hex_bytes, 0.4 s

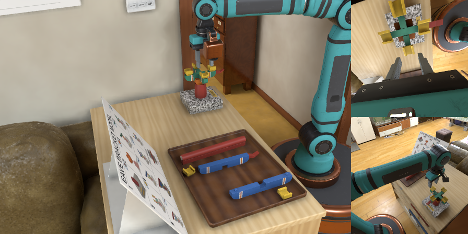R 86 547 1282, 0 100 -1, 96 1 27, 44. Camera 764, -3 53 85, 100 6 0

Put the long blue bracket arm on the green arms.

2AF81578880081349B98D
